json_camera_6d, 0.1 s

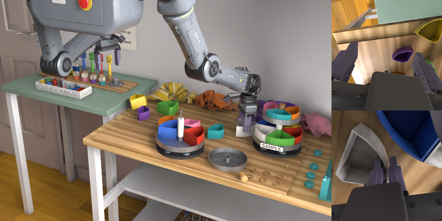R 338 75 1742, -1 91 40, 14 40 -91, 12. L -261 -206 1856, -1 91 40, 73 -27 63, 94. Base. Camera 830, 1 -91 -41
{"right": {"position": [0.338, 0.075, 1.742], "rotation": [0.991, -0.045, 0.128, 0.136, 0.402, -0.906], "gripper": 0.012}, "left": {"position": [-0.261, -0.206, 1.856], "rotation": [-0.686, -0.301, 0.662, 0.727, -0.271, 0.631], "gripper": 0.094}, "base": [0.000, 0.000, 0.000]}

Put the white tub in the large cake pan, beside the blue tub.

{"right": {"position": [0.338, 0.075, 1.742], "rotation": [0.991, -0.045, 0.129, 0.136, 0.402, -0.905], "gripper": 0.000}, "left": {"position": [-0.261, -0.206, 1.856], "rotation": [-0.686, -0.301, 0.662, 0.727, -0.271, 0.631], "gripper": 0.094}, "base": [0.000, 0.000, 0.000]}
